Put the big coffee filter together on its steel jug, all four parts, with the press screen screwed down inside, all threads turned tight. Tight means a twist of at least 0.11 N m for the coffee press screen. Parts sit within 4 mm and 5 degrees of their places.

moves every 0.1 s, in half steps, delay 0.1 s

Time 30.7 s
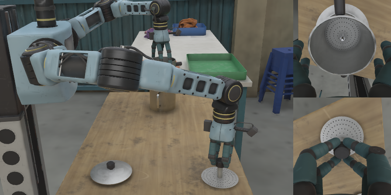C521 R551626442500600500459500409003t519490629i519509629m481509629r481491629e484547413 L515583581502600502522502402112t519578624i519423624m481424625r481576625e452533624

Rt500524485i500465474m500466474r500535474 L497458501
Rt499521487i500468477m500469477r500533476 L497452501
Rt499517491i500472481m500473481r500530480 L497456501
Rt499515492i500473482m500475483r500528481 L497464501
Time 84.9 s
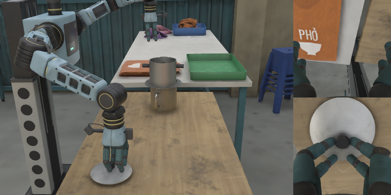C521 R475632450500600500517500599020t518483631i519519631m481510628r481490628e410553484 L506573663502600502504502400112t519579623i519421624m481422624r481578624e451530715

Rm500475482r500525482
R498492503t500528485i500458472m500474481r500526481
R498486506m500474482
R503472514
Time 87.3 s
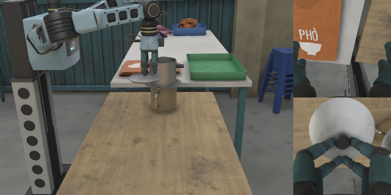C521 R504578530500600499510501599019t518484630i519518631m481505626r481495626e436531500 L506573663502600502504502400112t519579623i519421624m481422624r481578624e451530715

R544444632501498498500
R544448632501496498500
R544454635
R544462632e563474614
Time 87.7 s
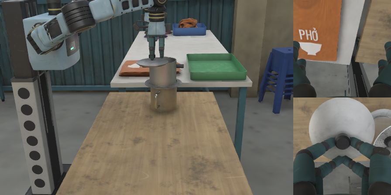C521 R510570549500600500509500600019t518484630i519518631m481505626r481495626e445527510 L506573663502600502504502400112t519579623i519421624m481422624r481578624e451530715

R543474630500498500500t500528486i500457471e557482619
R539488617501498498500
R533504601501496498500
R525514576
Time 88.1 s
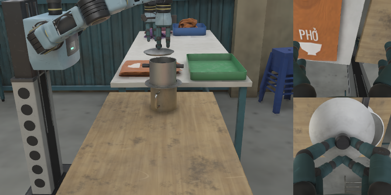C521 R518565570499600500508500600019t518484630i519518631m481505626r481495626e455524529 L506573663502600502504502400112t519579623i519421624m481422624r481578624e451530715

R515520547
R508516524
hold
R499504502
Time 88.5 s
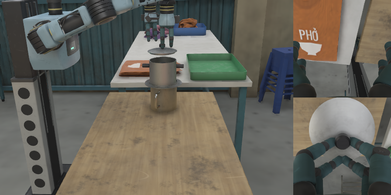C521 R522568580500600500506500600019t518484630i519518631m481505626r481495626e459525538 L506573663502600502504502400112t519579623i519421624m481422624r481578624e451530715

hold
hold
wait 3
R496500495
hold
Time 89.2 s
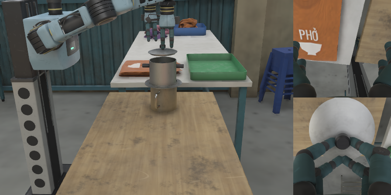C521 R522568581500600500506500600019t518484630i519518631m481505626r481495626e459525538 L506573663502600502504502400112t519579623i519421624m481422624r481578624e451530715

hold
hold
hold
R497502498
R497504498
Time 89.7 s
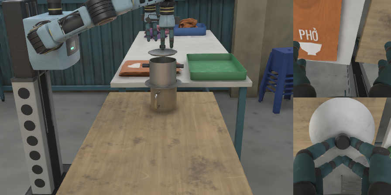C521 R522568580500600500506500600019t518484630i519518631m481505626r481495626e458525537 L506573663502600502504502400112t519579623i519421624m481422624r481578624e451530715

R497510498
R497514498502500501500
R499520497
R499522497
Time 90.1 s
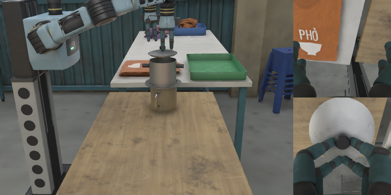C521 R521570580500600500506500600019t518484630i519518631m481505626r481495626e459526537 L506573663502600502504502400112t519579623i519421624m481422624r481578624e451530715

R499522497503500499500
R497520498
R497518498
R496516500
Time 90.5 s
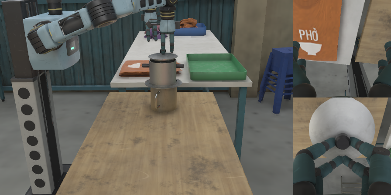C521 R522574580500600501506499600019t518484630i519518631m481505626r481495626e459528535 L506573663502600502504502400112t519579623i519421624m481422624r481578624e451530715

R498514499
R498512499
R498510499
R497508498
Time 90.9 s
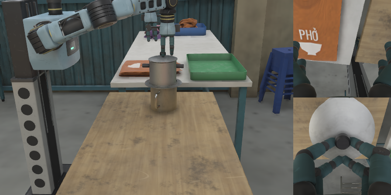C521 R522576580500600502506498600019t518484630i519518631m481505626r481495626e459529535 L506573663502600502504502400112t519579623i519421624m481422624r481578624e451530715

hold
hold
hold
hold
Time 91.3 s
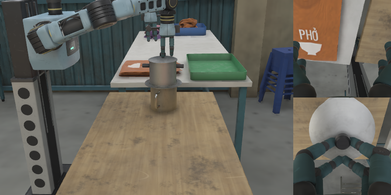C521 R522577580500600502506498600019t518484630i519518631m481505626r481495626e459529535 L506573663502600502504502400112t519579623i519421624m481422624r481578624e451530715

R498502499t500514495i500475489m500486492r500514492
R498500499t500500501i500501500m500501500r500501500
Rt500498500i500502500m500502500r500498500
R498498499t500496500i500504500m500504500r500496500
R498494499t500489500i500510500m500513502r500486502
R497484498t500487500i500511500m500517504r500483504
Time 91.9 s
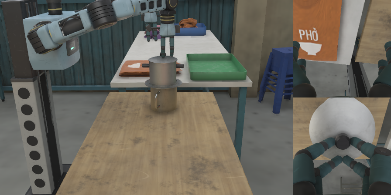C521 R522577580500600502506498600029t518478631i519523631m481510627r481490627e459529535 L506573663502600502504502400112t519579623i519421624m481422624r481578624e451530715

R494470494t500492500i500507500m500516504r500483504
R493454486t500498500i500502500m500512503r500488503
R488438466r500492501
R485428445m500504501
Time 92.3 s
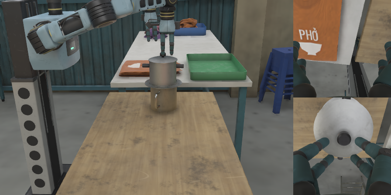C521 R521571578500600502506498600043t518471631i519530631m481526631r481474631e458526534 L506573663502600502504502400112t519579623i519421624m481422624r481578624e451530715

R478426422m500503500
R474428407
R475438406
R477450414
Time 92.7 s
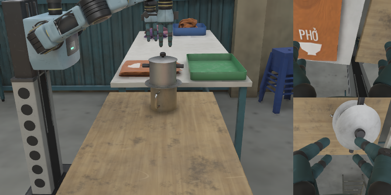C521 R519560567500600502506498600042t518471631i519529631m481529631r481472631e455523529 L506573663502600502504502400112t519579623i519421624m481422624r481578624e451530715

R483466434
R487476454
hold
R493494488
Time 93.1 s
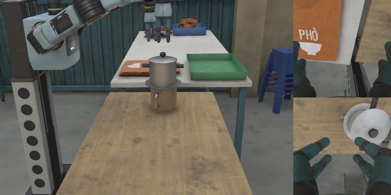C521 R516555556500600502506498600042t518471631i519529631m481529631r481471631e450521522 L506573663502600502504502400112t519579623i519421624m481422624r481578624e451530715

hold
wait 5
R499500502
hold
hold
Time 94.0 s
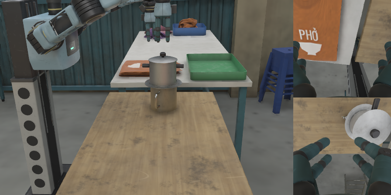C521 R516554556500600502506498600042t518471631i519529631m481529631r481471631e450521521 L506573663502600502504502400112t519579623i519421624m481422624r481578624e451530715

hold
hold
hold
hold
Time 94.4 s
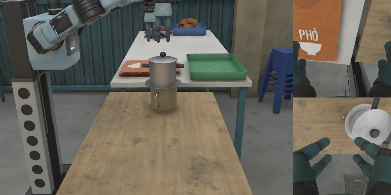C521 R516555556500600502506498600042t518471631i519529631m481529631r481471631e450521522 L506573663502600502504502400112t519579623i519421624m481422624r481578624e451530715

hold
hold
hold
hold
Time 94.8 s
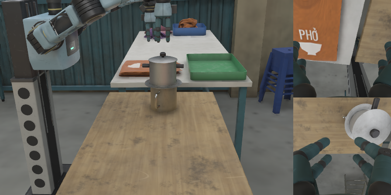C521 R516555556500600502506498600042t518471631i519529631m481529631r481471631e450521522 L506573663502600502504502400112t519579623i519421624m481422624r481578624e451530715

done
